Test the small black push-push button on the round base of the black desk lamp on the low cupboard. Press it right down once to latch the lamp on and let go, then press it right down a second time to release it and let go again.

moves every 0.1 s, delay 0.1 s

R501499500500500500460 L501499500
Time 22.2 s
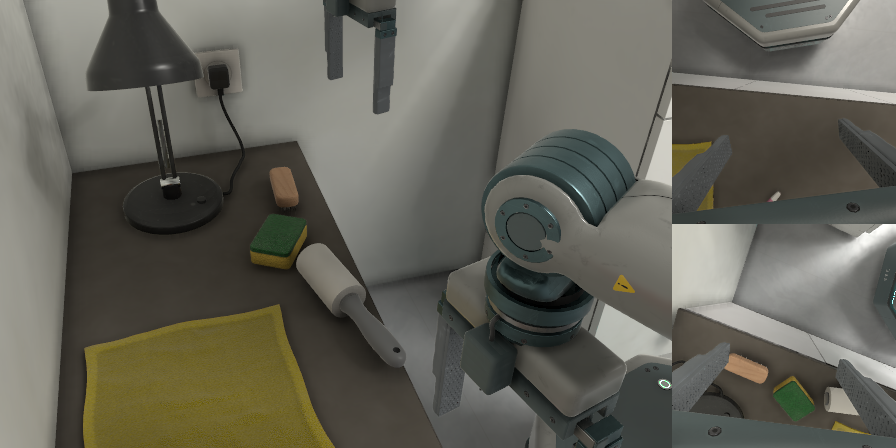C537 R511618489500600500549500413128e593533504 L537627331500600500549500413128e604564278

R495502499500502502460
R487507497500506505460
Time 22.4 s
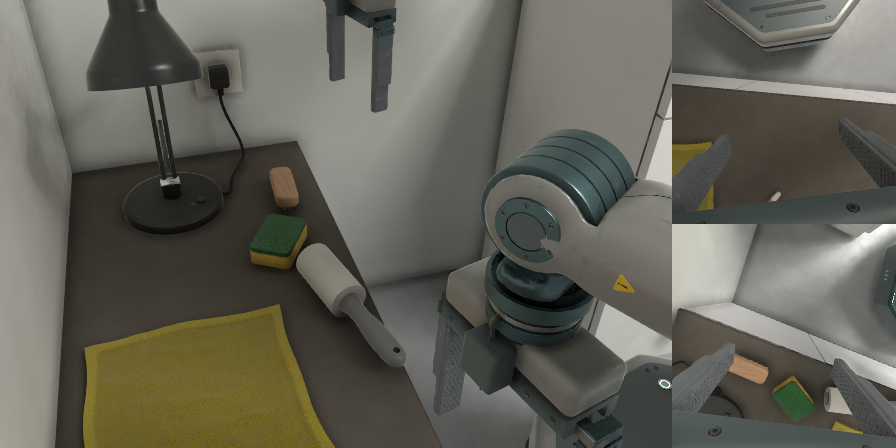C537 R511618489500600500549500413088e593533503 L537627331500600500549500413128e604564278

R475513495500511509460
R466519493500515512460
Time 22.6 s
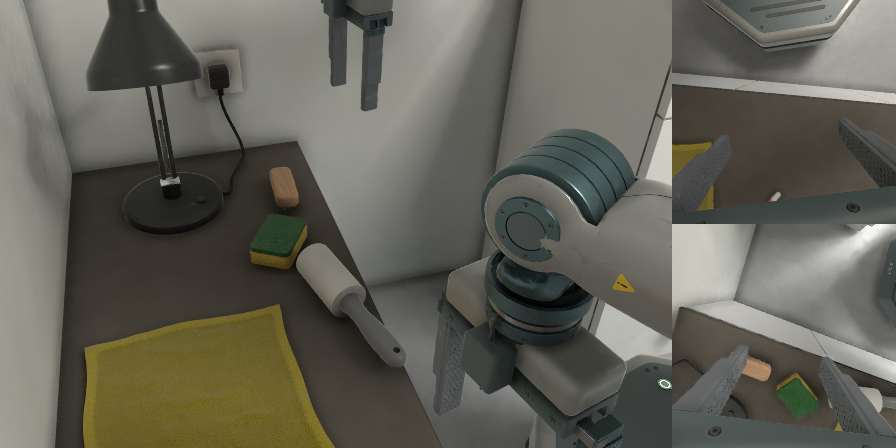C537 R508620488496600500545502411055e593536502 L537627331500600500549500413128e604564278

R458522492499518515460
R455524491499519516460
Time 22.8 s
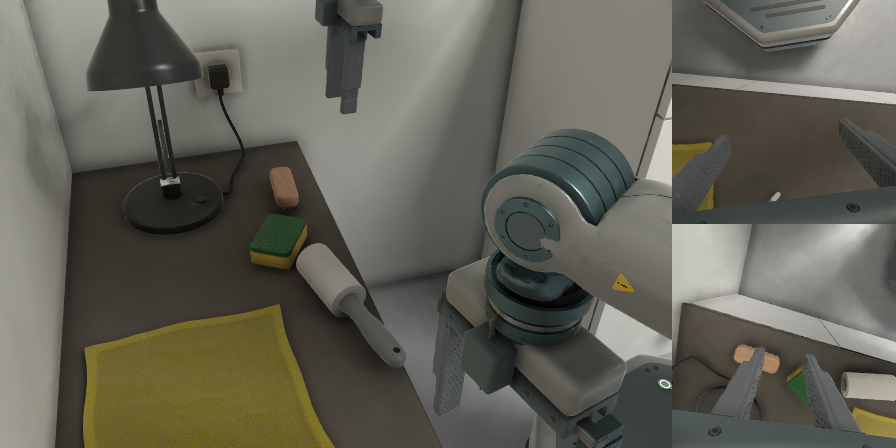C537 R501624487489599500536504407016e592540498 L537627331500600500549500413128e604564278

R454524491499520517484
R454524492500520517500
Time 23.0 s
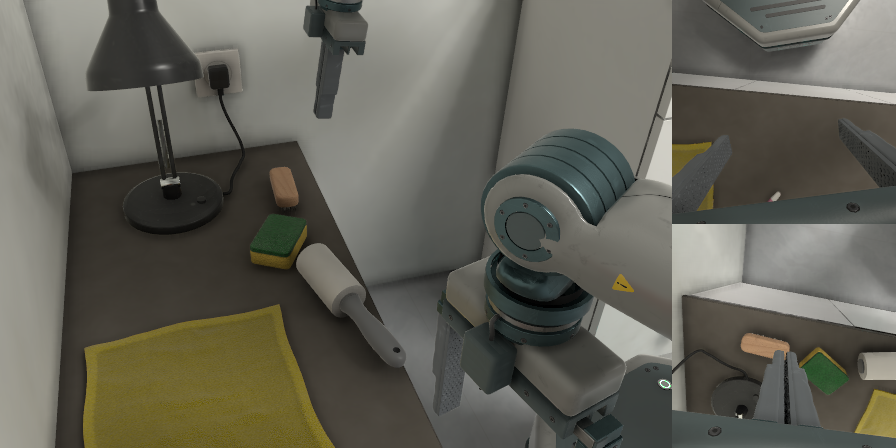C537 R494628486480598501525506403000e590546493 L537627331500600500549500413128e604564278

R454524492500520517500
R454524492500520517500
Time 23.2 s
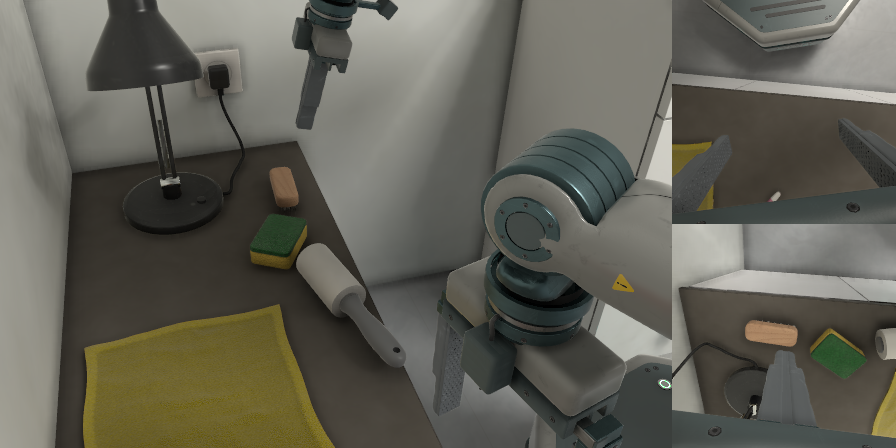C537 R486632485472596504513508401000e589552487 L537627331500600500549500413128e604564278

R454524492500520517500
R454524492500521517500
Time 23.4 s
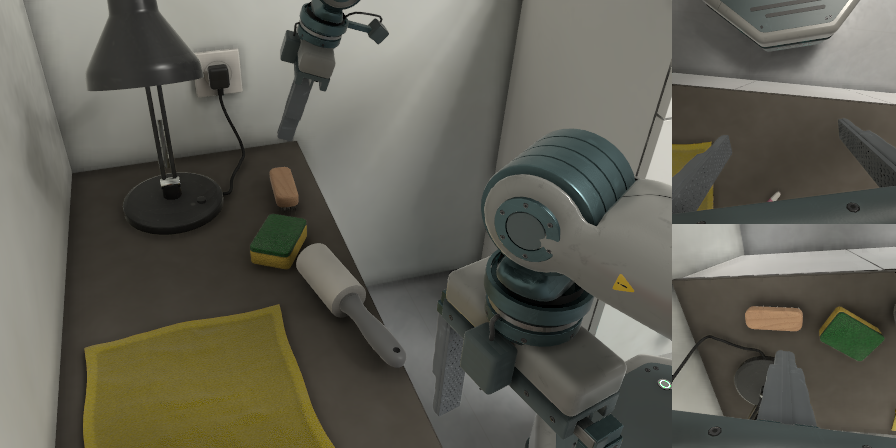C537 R479637483464593507501508400000e587558481 L537627331500600500549500413128e604564278

R454523493500521517500
R455523493500521517500
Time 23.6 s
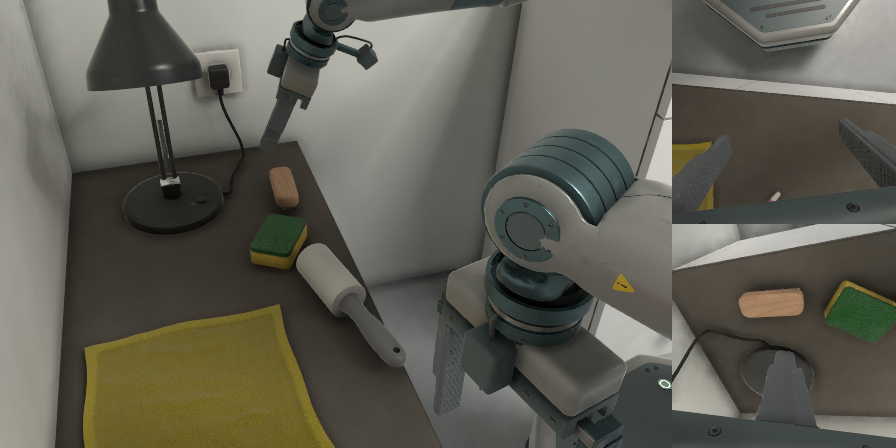C537 R471641482457589511489507401000e584563473 L537627331500600500549500413128e604564278

R455523493500520517500
R456523493500520517500
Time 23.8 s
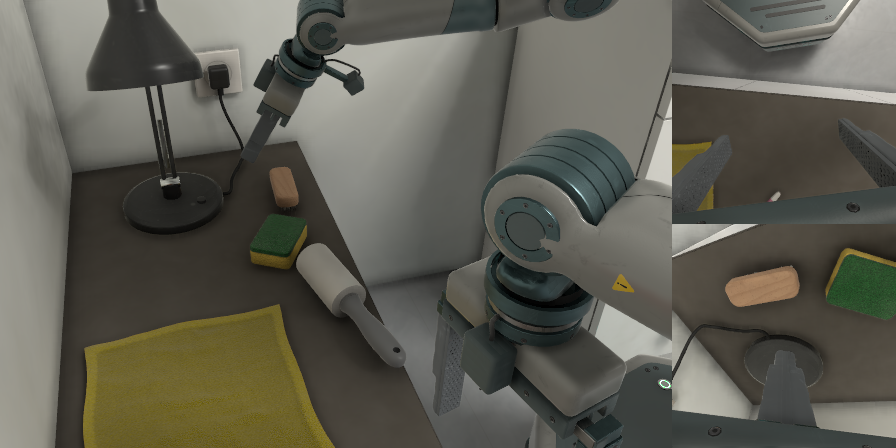C537 R464645481450585517477505403000e580568464 L537627331500600500549500413128e604564278

R461520494500518515500
R469516494500515512500
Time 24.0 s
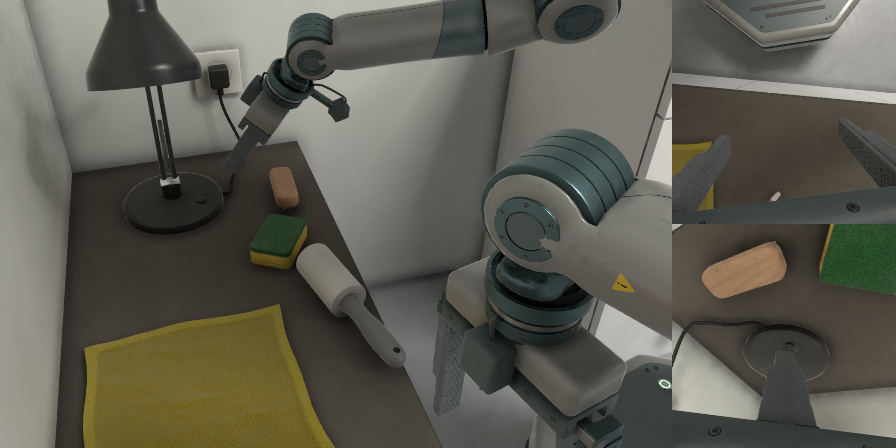C537 R457648480445581522467503406000e575571455 L537627331500600500549500413128e604564278

R479510496500510508500
hold
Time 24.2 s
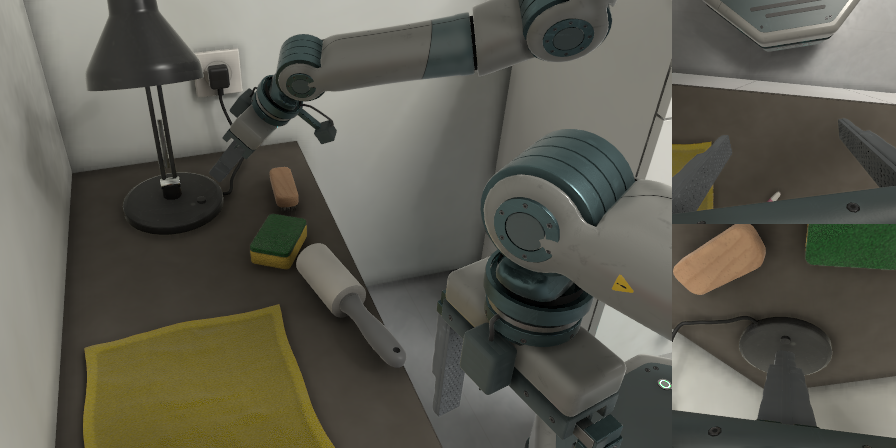C537 R452651480443578525460501408000e572573449 L537627331500600500549500413128e604564278

hold
hold
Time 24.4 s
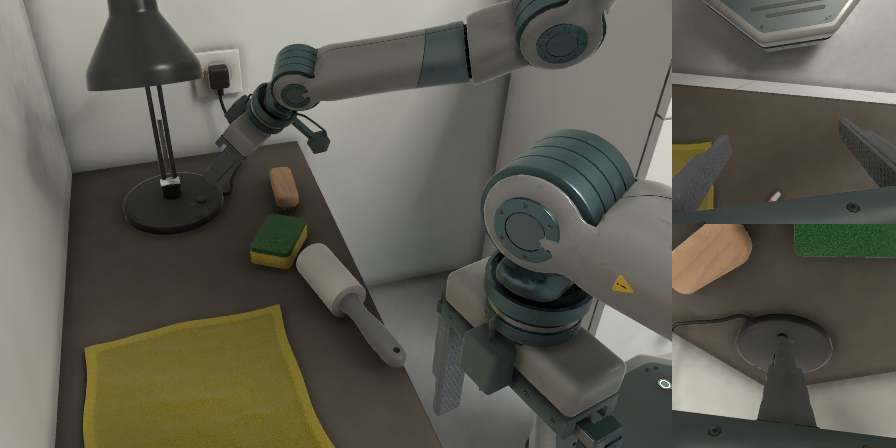C537 R451651479442577526458500409000e570573448 L537627331500600500549500413128e604564278

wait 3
R501498499
R501497499
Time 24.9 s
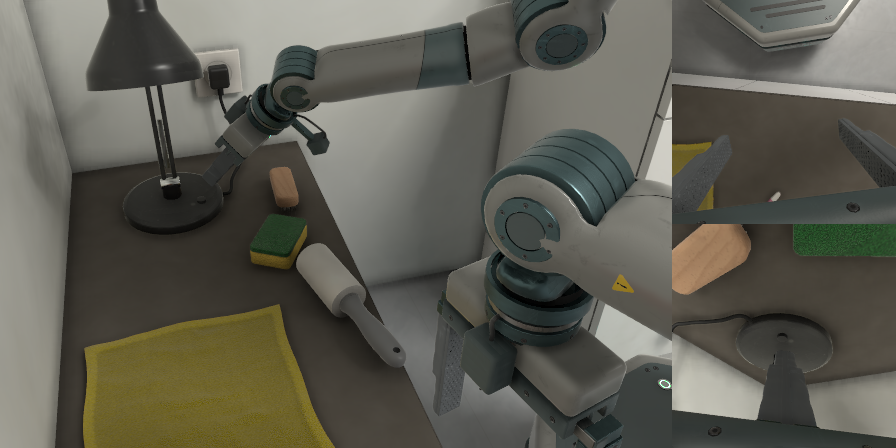C537 R451651479442577527458500409000e570573447 L537627331500600500549500413128e604564278

hold
hold
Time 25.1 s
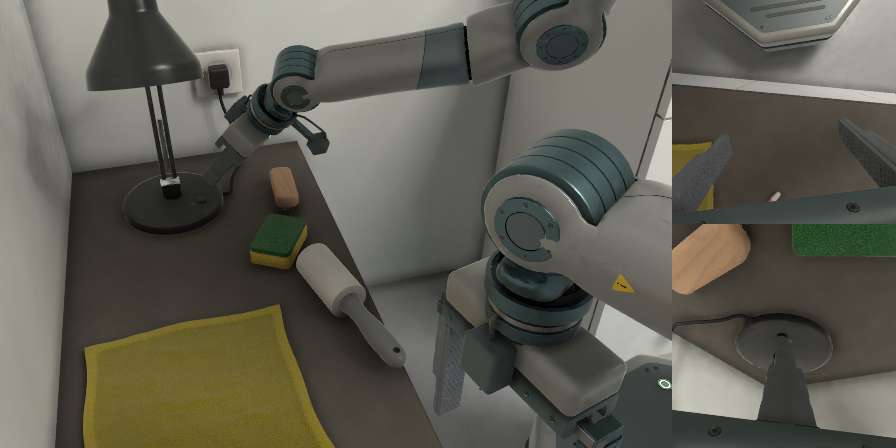C537 R451651479442577527458500409000e571573447 L537627331500600500549500413128e604564278

hold
R500500501
R491506507
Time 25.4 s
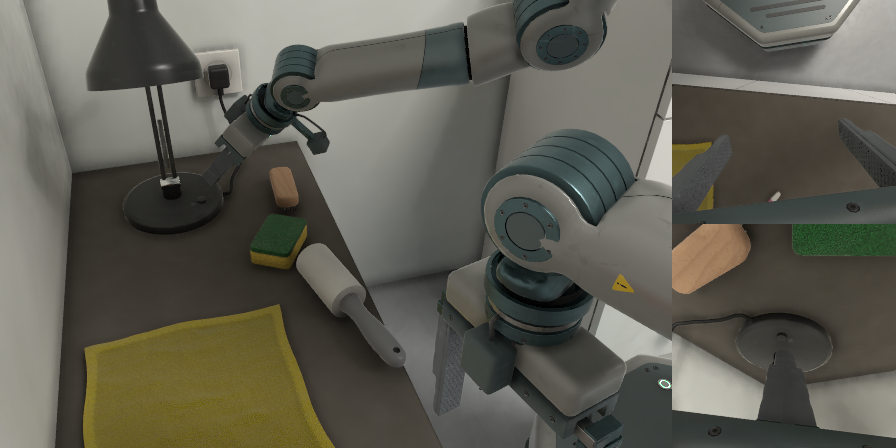C537 R451651479442577527458500409000e571573447 L537627331500600500549500413128e604564278

R481514513
R478519515
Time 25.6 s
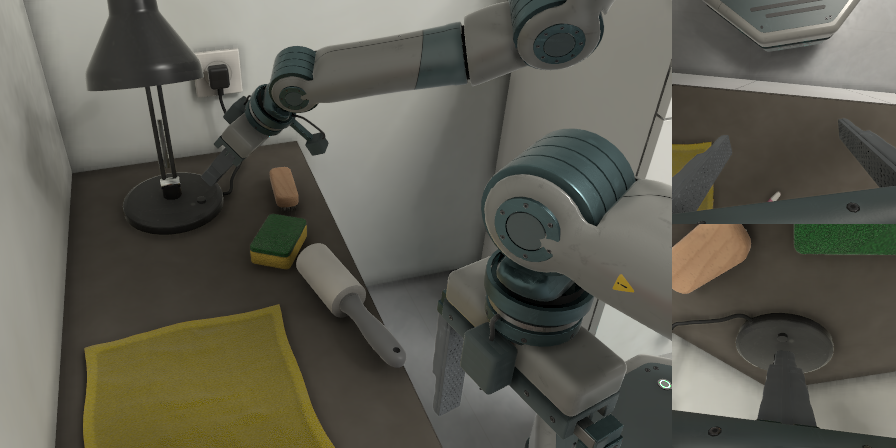C537 R449653481442577527458500409000e567572448 L537627331500600500549500413128e604564278

R483520512
R491517507
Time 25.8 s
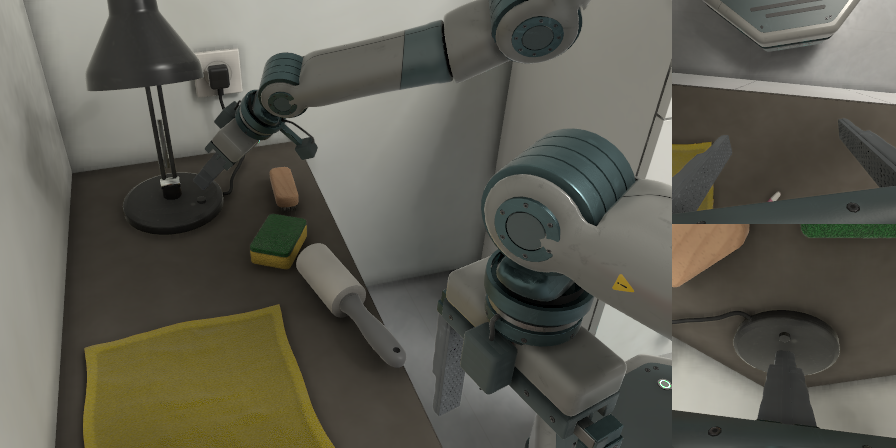C537 R445657483442577527458500409000e560570448 L537627331500600500549500413128e604564278

R497515503
R500512501
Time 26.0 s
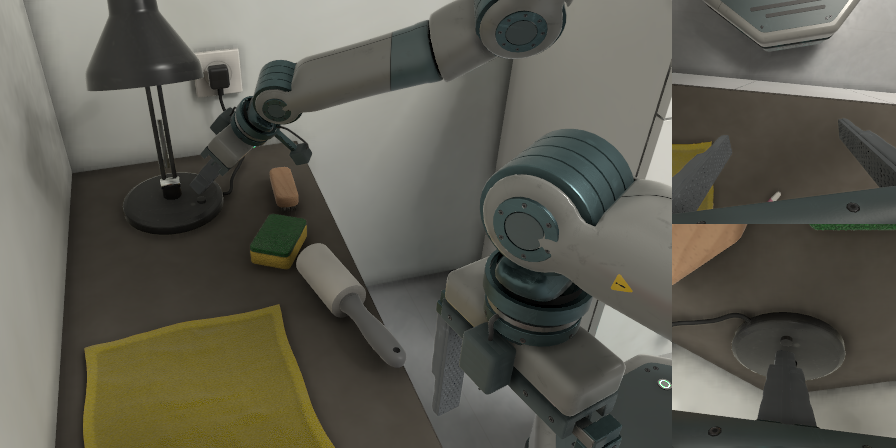C537 R444660484442577527458500409000e557569447 L537627331500600500549500413128e604564278

R501512500
R501514500
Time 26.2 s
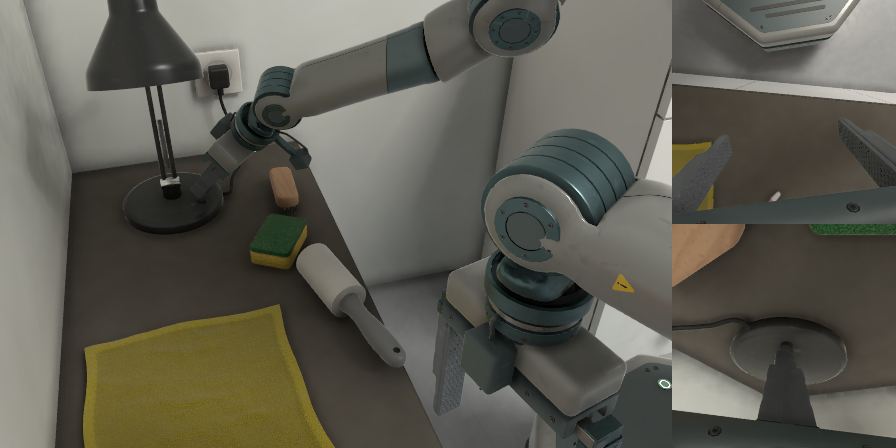C537 R444662484442577527458500409000e556568447 L537627331500600500549500413128e604564278

R501516499
R501515499
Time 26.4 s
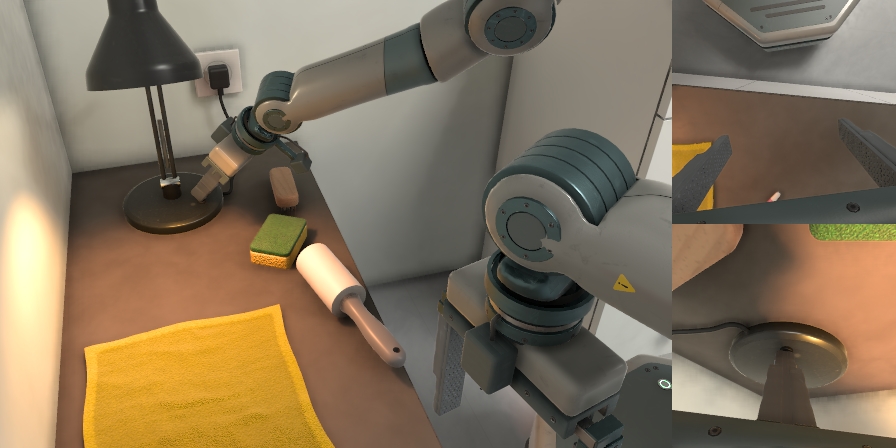C537 R444662484441576527458500409000e554568446 L537627330500600500549500413128e604564279

hold
hold
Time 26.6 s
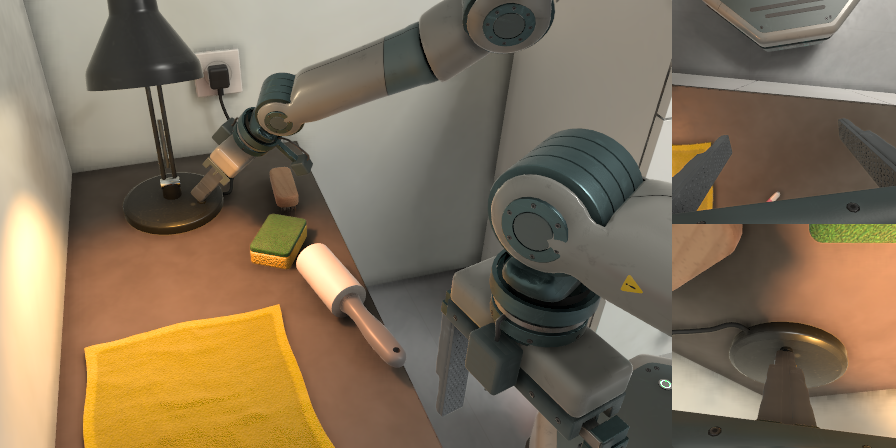C537 R444662484441576527458500409000e553567446 L538627330500600500549500413128e604564279

R501515499
hold
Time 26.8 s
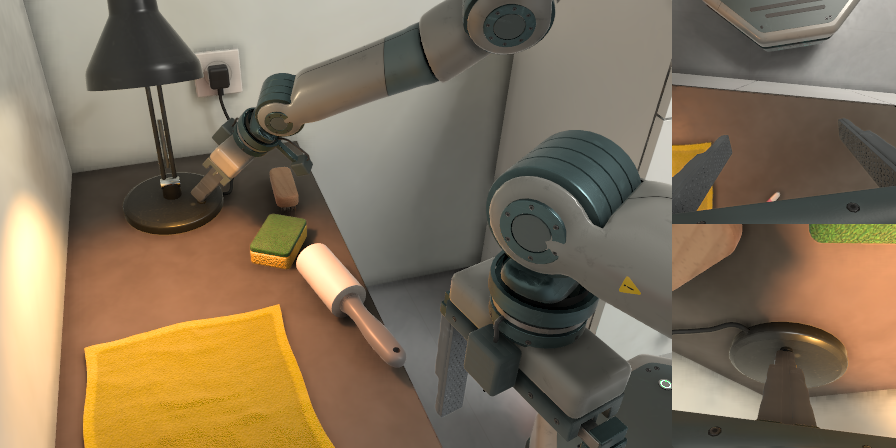C537 R444662484441576527458500409000e553568446 L537627330500600500549500413128e604564279

hold
hold
R500500500499500499500
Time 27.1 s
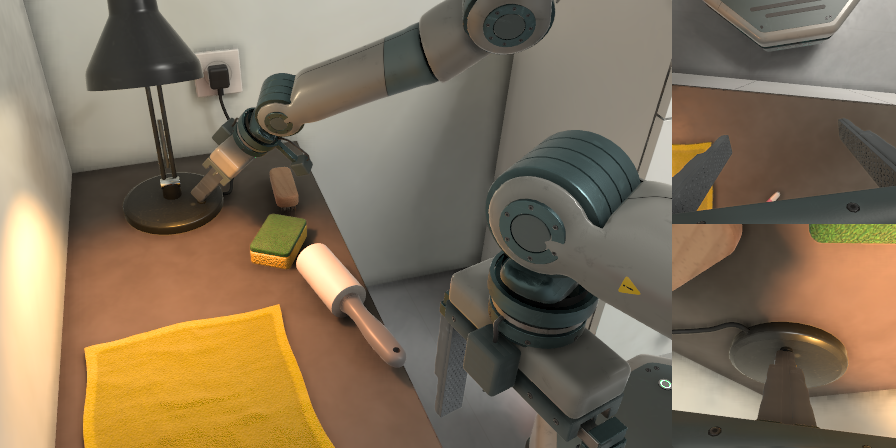C537 R444662484441576527458500409000e553568446 L537627330500600500549500413128e604564279

R500486500
R500483500
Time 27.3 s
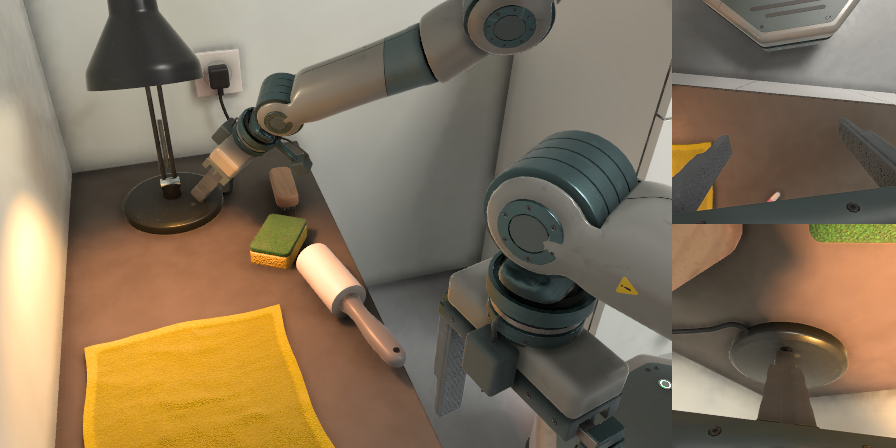C537 R444662484442577527458500409000e555568447 L537627331500600500549500413128e604564279

hold
R502489499
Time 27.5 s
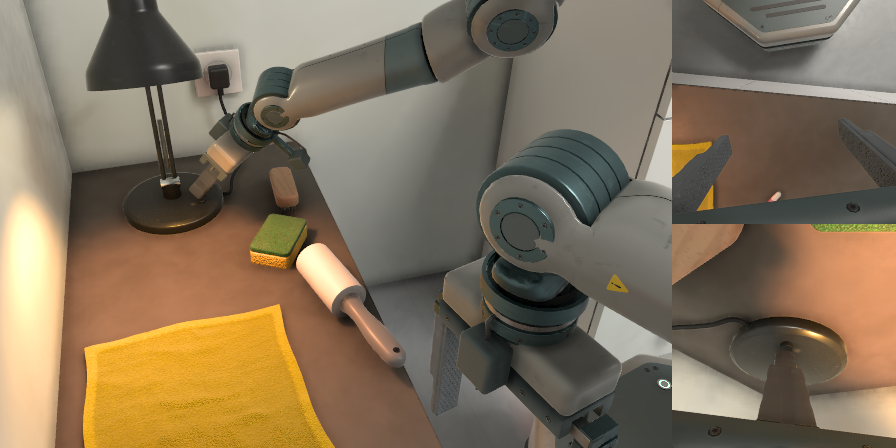C537 R443659484442577527458500409000e557569448 L537627331500600500550500413128e604564279

L502499499
hold
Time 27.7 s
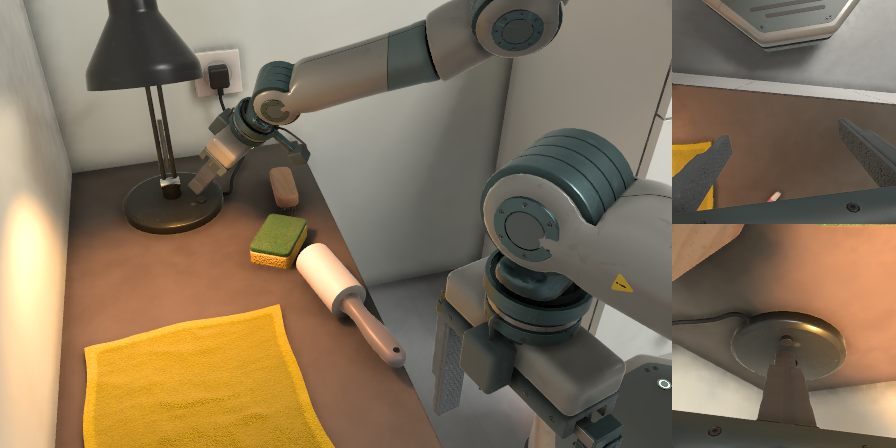C537 R444659484442577527458500409000e558569448 L537627331500600500549500413128e604564278

hold
R500503500
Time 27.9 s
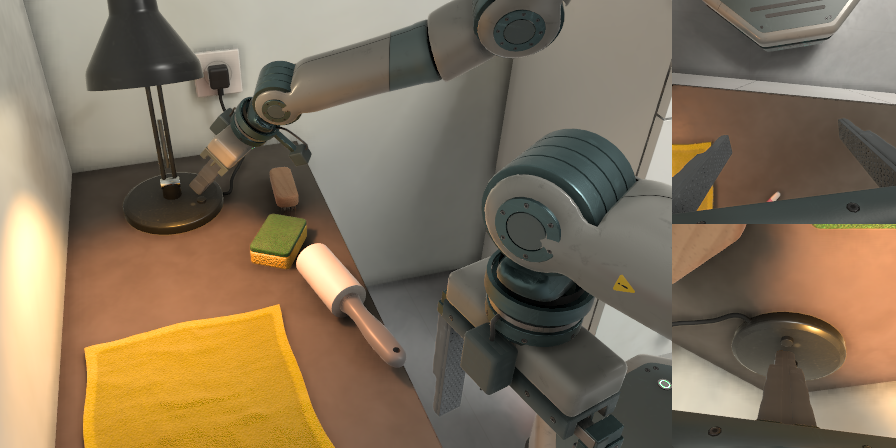C537 R444659484442577527458500409000e558569448 L537627331500600500549500413128e604564278

R501507499
R501510499
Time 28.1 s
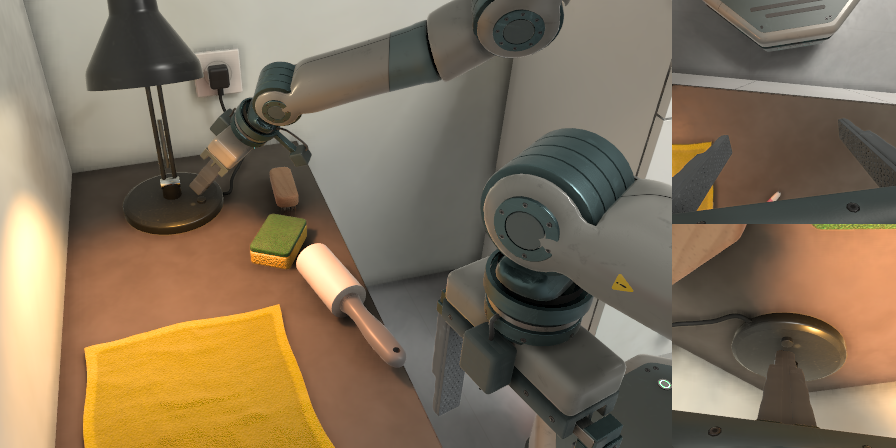C537 R444660484442577527458500409000e557569447 L537627331500600500549500413128e604564278

R501511500
R501514500
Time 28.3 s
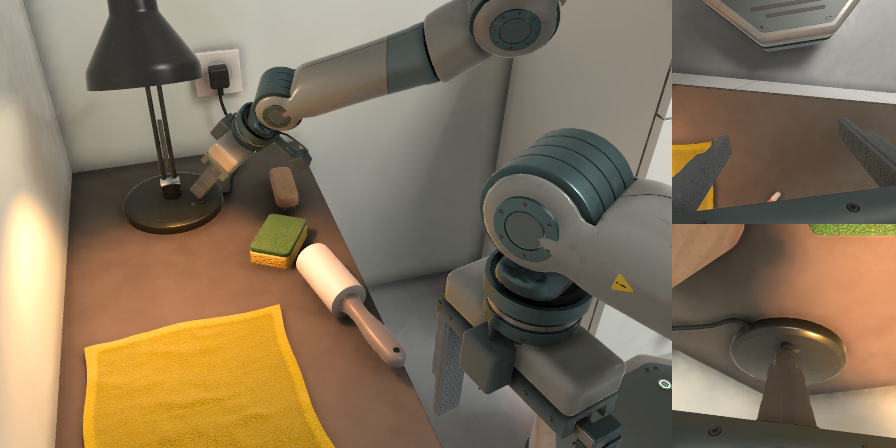C537 R444662484442577527458500409000e556568447 L537627331500600500549500413128e604564278

R501516500
R501515500 L501500500
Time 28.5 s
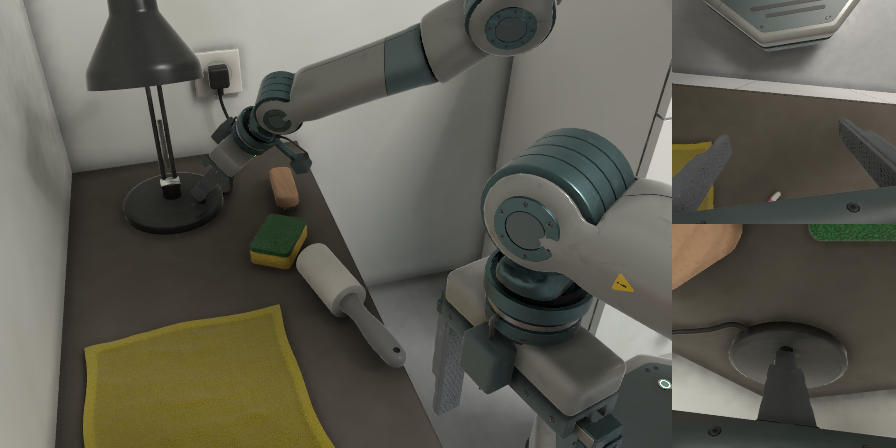C537 R444662484441576527458500409000e554568446 L537627330500600500549500413128e604564279

R501515500
hold
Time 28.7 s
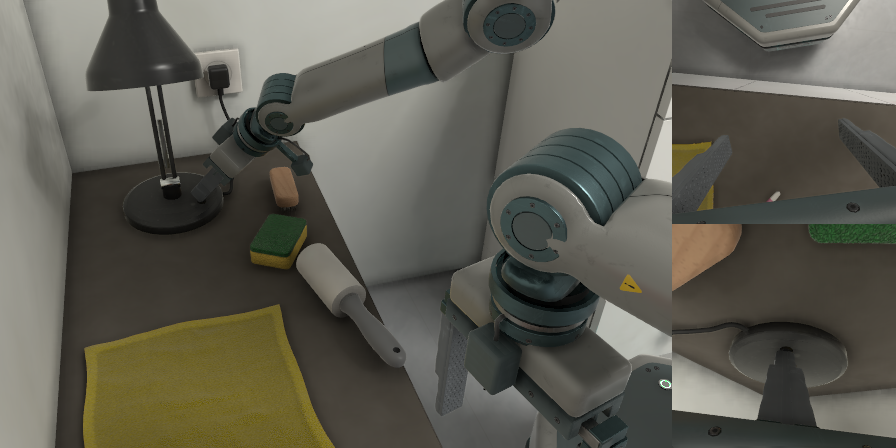C537 R444662484440576527458500409000e553567446 L538627330500600500549500413128e604564279

L499500501
hold
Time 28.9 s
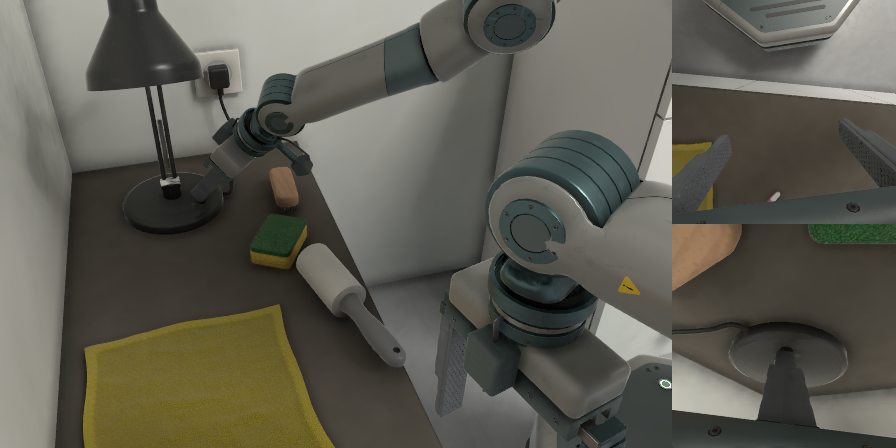C537 R444662484440576527458500409000e554568446 L537627330500600500549500413128e604564279

R501515500
R501506500
R501488500
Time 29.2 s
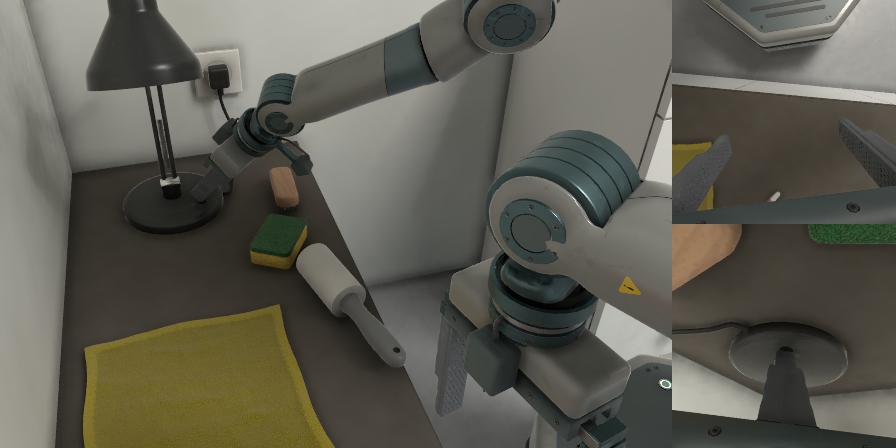C537 R444662484440576527458500409000e554568446 L537627330500600500549500413128e604564279

R507471497
R518455492
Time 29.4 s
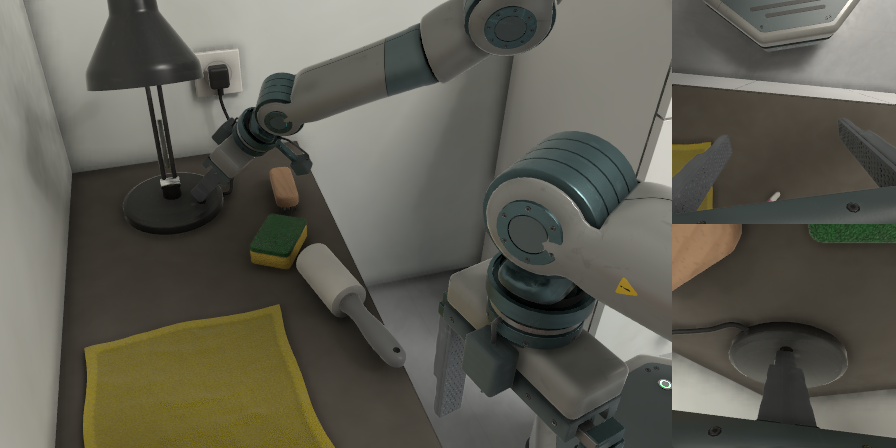C537 R444662484442577527458500409000e557569447 L537627331500600500549500413128e604564279

R532447485500500501540
R544450480500500501540 L502499499
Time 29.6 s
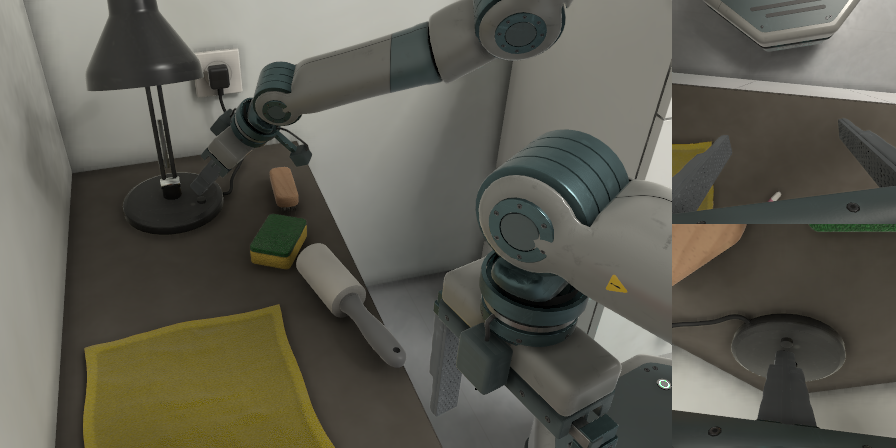C537 R446655483442577527458500409003e566572449 L537627331500600500549500413128e604564278

R548458479500500500540 L501499500
R543469482500500500540
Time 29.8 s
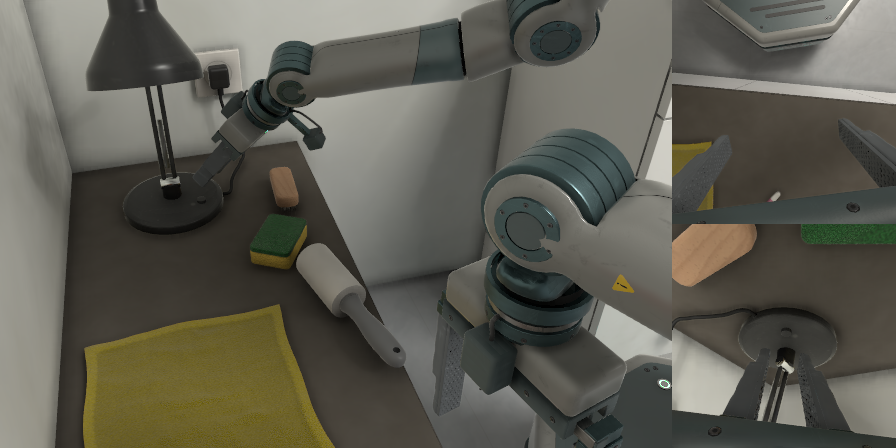C537 R454647480442577527458500409055e577574449 L537627330500600500549500413128e604564278

R531479487
R518488492 L501500500
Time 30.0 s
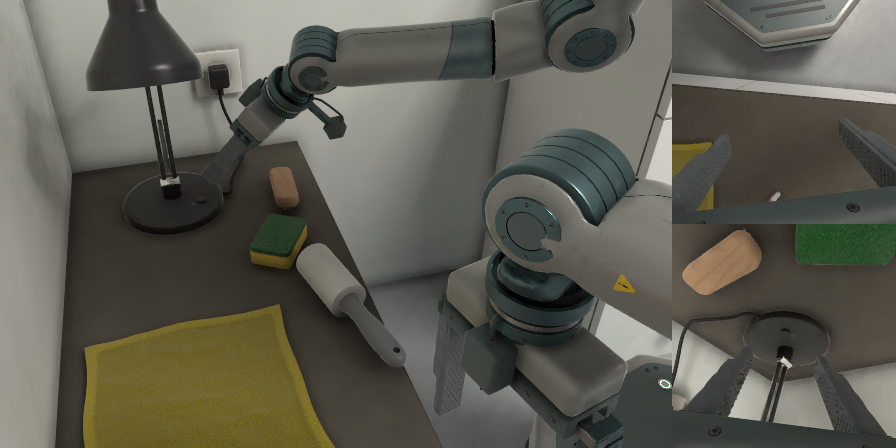C537 R460642477442577527458500409080e584575448 L537627331500600500549500413128e604564279

hold
hold
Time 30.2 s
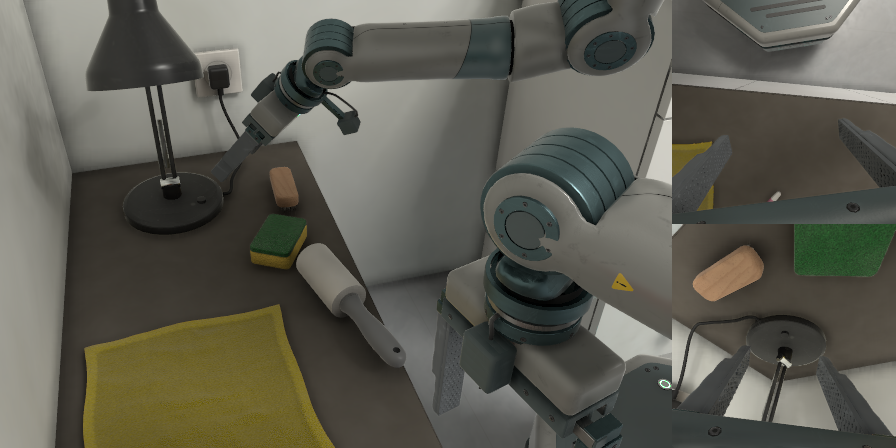C537 R463640476442577527458500409080e586576448 L537627331500600500549500413128e604564279

hold
hold
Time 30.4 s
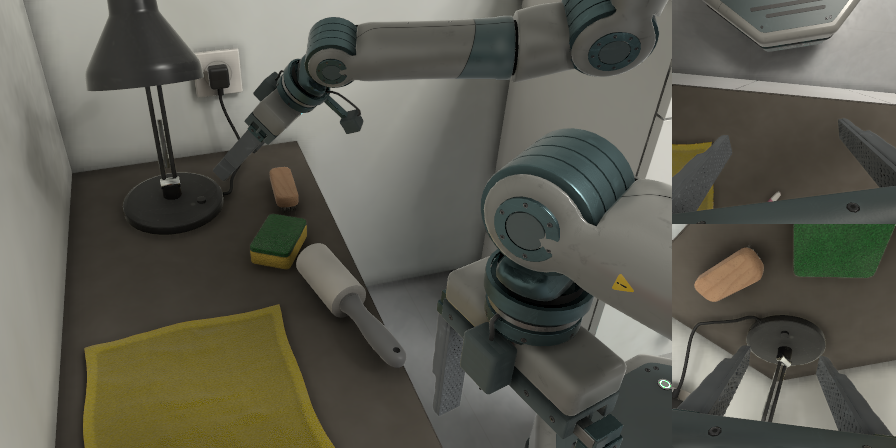C537 R463640475442577527458500409080e586576448 L537627331500600500549500413128e604564279

hold
hold
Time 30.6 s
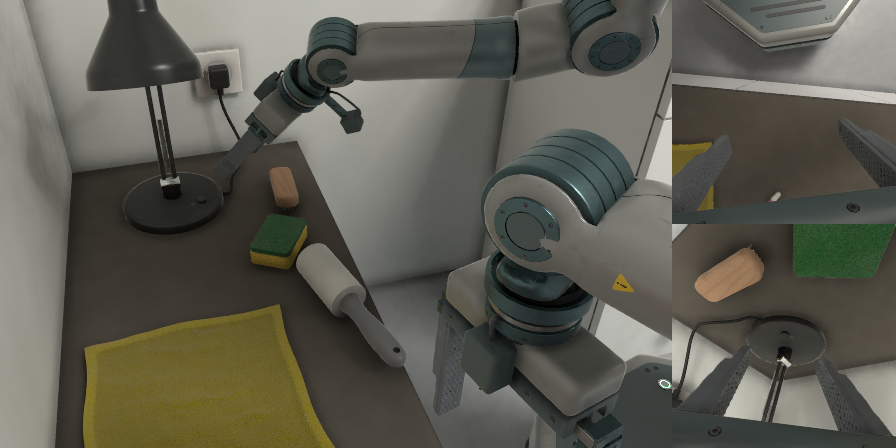C537 R463640475442577527458500409080e586576448 L537627331500600500549500413128e604564279

hold
hold
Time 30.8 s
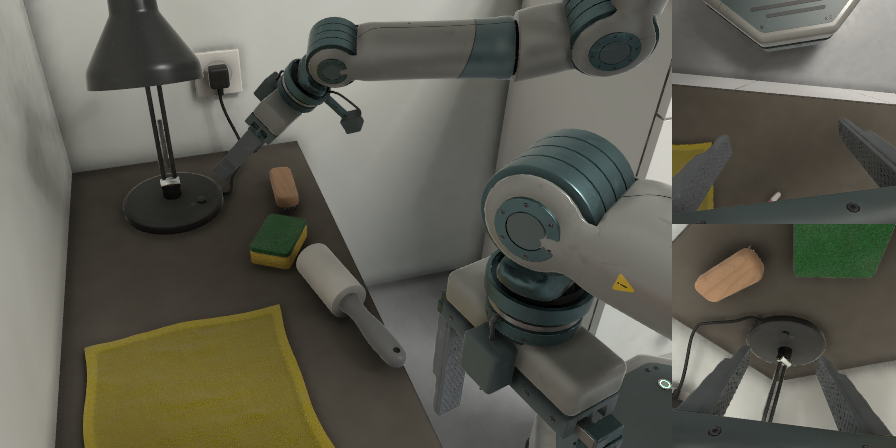C537 R463640475442577527458500409080e586576448 L537627331500600500549500413128e604564279

hold
hold
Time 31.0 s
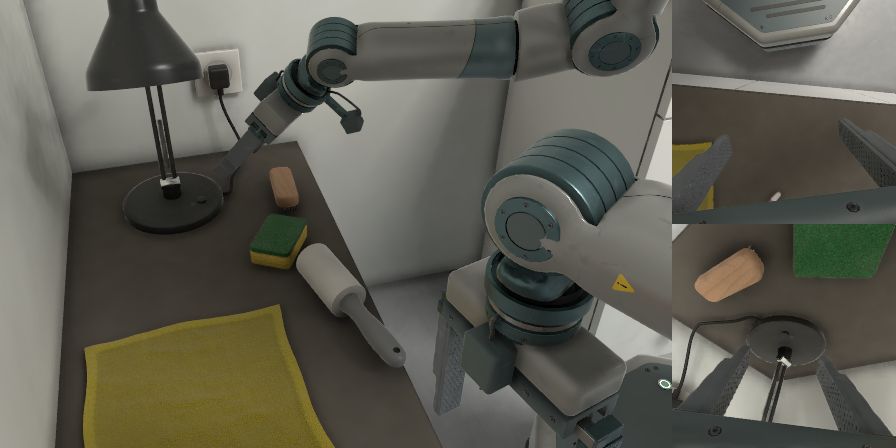C537 R463640475442577527458500409080e586576448 L537627331500600500549500413128e604564279

done
